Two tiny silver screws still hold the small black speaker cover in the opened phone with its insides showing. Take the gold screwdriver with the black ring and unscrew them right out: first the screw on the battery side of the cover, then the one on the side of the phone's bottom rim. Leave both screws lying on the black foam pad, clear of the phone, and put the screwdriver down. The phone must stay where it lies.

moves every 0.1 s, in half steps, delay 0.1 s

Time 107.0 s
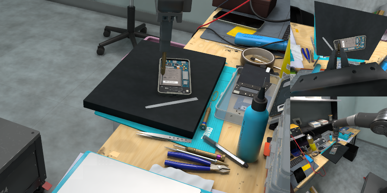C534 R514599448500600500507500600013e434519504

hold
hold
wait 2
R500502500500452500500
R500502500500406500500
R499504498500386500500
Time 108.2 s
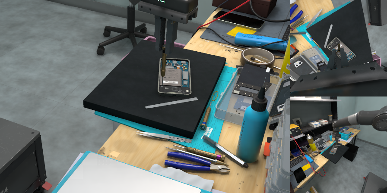C534 R514600447501600500411501546013e431515497

R500502500502384500500
R500502500502384500500
R500502500500384500500
R500502500500384500500
R500502500500386500500
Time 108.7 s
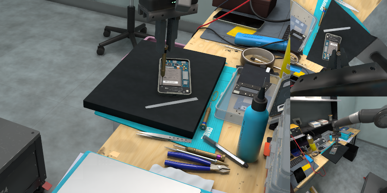C534 R514600447500600500417500445013e428513490

R500502500500386500500
R500502500500384500500
R502502500502384500500
R500502500502386500500
R500502502500386498500
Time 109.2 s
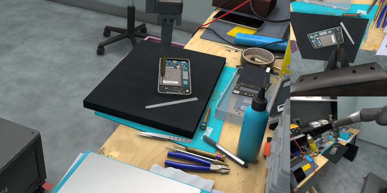C534 R514600447500600500519500402013e425513481

R500500502500384498500e490500481
R500500502500384500500
R500500500500384500500
R498500500500386498500
R498500500500386498500
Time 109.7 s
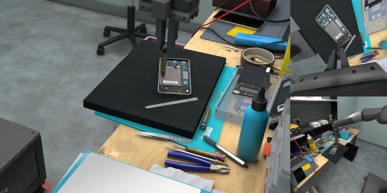C534 R514600448500600500591500459013e423513477

R498500501500384500500
R498500501500384500500
R498500500500394500500
R500500500500432500500
R500500500
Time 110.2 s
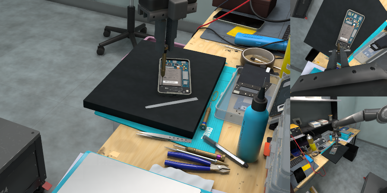C534 R514600448500600500581500558013e420514470

hold
hold
R500490500
R500480500500508500500
R500482500500546500500
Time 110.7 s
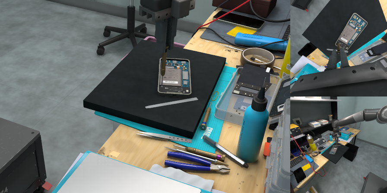C534 R514598448500600500576500565013e420514470

R500494500500590500500
R502500500500612500500
R502500500500614502500
R502498500500614502500
R502498500500614500500
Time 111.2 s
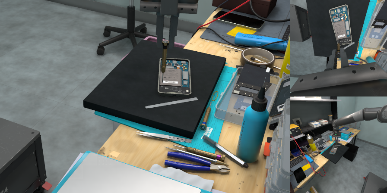C534 R514598448500600500597500476013e422512476

R500500500500614500500
R500500500500616502500
R500500498500616502500
R500500498500614500500
R500500498500614500500
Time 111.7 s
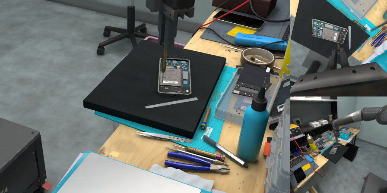C534 R514598447500600500526500404013e424512482

R500498498500616502500
R500500500500616502500
R498500500500616500500
R499500498500614500500
R499498498500614500500
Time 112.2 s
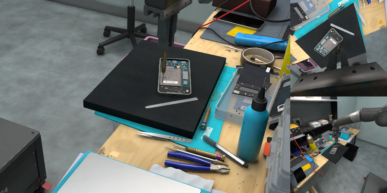C534 R514598447500600500436500423013e427512487

R498500500500616502500
R498500500500616502500
R500502502500614502500
R498500500498614500500
R498500501498616500500
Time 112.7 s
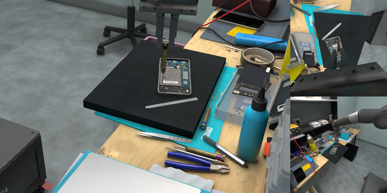C534 R514598447500600500404500529013e430514495

R498498501500616500500
R500500500500614502500
R500498500500614502500e516516528
R500500502500616500500
R498500501500608500500
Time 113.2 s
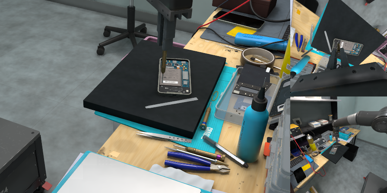C534 R514598447500600500469500595013e432516500

R498500500500568502500
hold
R502500500500504500500
hold
hold
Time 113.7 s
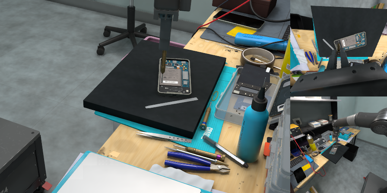C534 R514598447500600500510500599013e434517504

R500506500
R502512500
R502514500
R502510500
hold
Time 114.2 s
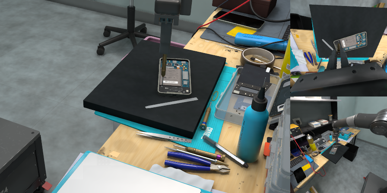C534 R514600447500600500510500599013e434518503

hold
hold
R498502501500454500500
R500502502500406500500
R500502500500386498500
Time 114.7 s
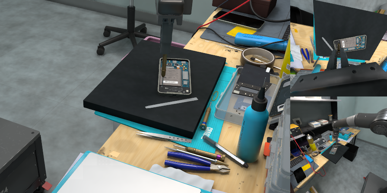C534 R514600447500600500488500599013e434518503

R500502500500384498500
R498502500500384500500
R500502500500384500500
R500502498502384500500
R500502498502384500500
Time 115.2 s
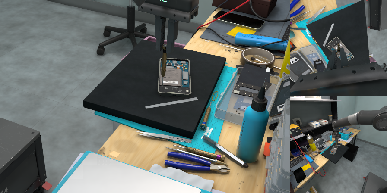C534 R514600447500600500407500537013e431515497

R500502500500384500500
R500502500500384498500
R500502500502384499500
R500502500502384500500
R500502500500384500500
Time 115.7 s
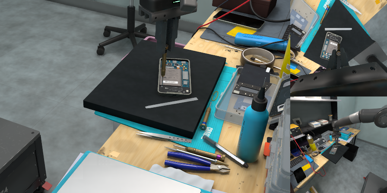C534 R514600447500600500423500436013e428513489

R500502500500384498500
R500502500500384498500
R500502500500384500500
R500502500500384500500
R500502500500386498500
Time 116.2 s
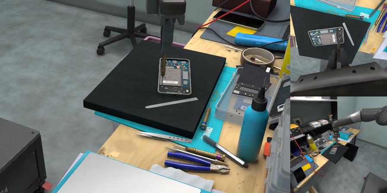C534 R514600447500600500519500402013e425513483

R500502500500386498500e492500482
R500502502500384500500
R500502502500384500500
R498502500500384498500
R498502500500384498500
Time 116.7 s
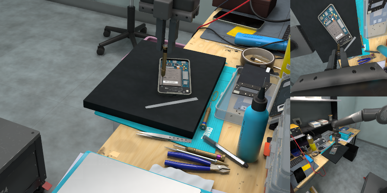C534 R514600448500600500595500469013e423513477

R498502500500386498500
R498502501500386500500
R498500500500392500500
R500490500500432500500
R500480500500482500500
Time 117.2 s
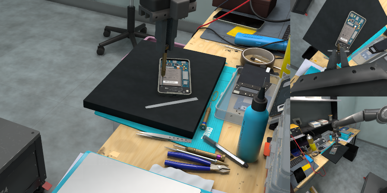C534 R514600448500600500577500564013e420515470

R500482500500544500500
R500492500500590500500
R502498500500612500500
R502500500500614502500
R502500500500614502500
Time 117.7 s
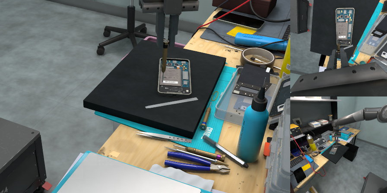C534 R514598448500600500600500507013e421513473

R500500500500614500500
R500500500500616500500
R500500498500616502500
R500498498500614502500
R500500500500614500500
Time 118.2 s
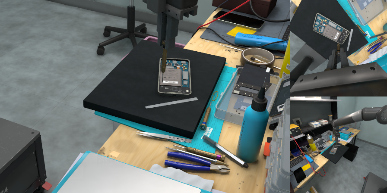C534 R514598448500600500546500411013e424512481

R500500500500616500500
R500500498500616502500
R500498498500614502500
R499500498500614500500
R499500498500616500500
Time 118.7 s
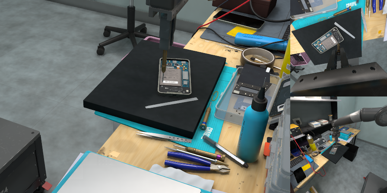C534 R515598447500600500454500411013e426512486

R498500500500616502500
R498500500500614502500
R498500500498614500500
R498500500498616500500
R498500500500616500500
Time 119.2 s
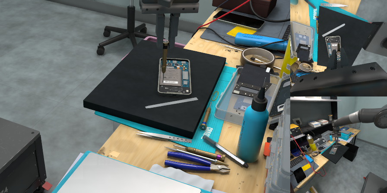C534 R514598447500600500400500509013e429513494

R500500500500616500500
R500500502500614502500
R498498501500614502500
R498498501500616500500
R500500502500616500500
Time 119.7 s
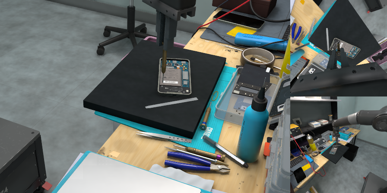C534 R514597447500600500450500587013e431515499

R500500502500608502500
R500500502500568502500
hold
hold
R500500500500500500500
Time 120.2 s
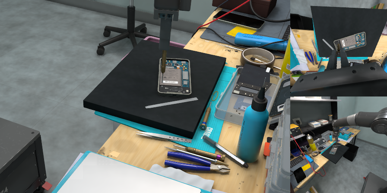C534 R514598448500600500510500599013e433517503

hold
R500500500500506500500
R500504500500532500500
R500512500500554500500
R500514500498540500500e509512514
R500510500498516500500e505510512
R500504500
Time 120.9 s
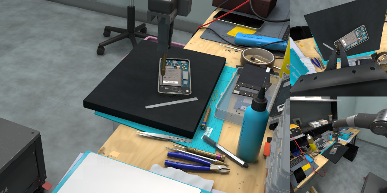C534 R514600448500600500536500593013e435519505

hold
hold
R500502500500452500500
R498502500502406500500
R498502500502386500500
